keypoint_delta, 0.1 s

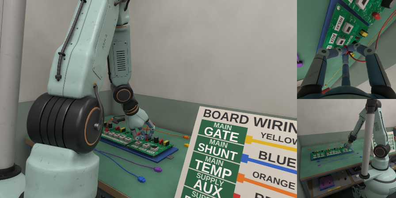R -9 325 857, 34 84 42, 54 -54 64, 8, tips 0 -7 141, 14 4 144, -14 4 144. Base. Camera 401, 0 19 98, 100 -1 0

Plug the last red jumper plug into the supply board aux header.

R500504500502498503498502497t500502499i472496483m527495483
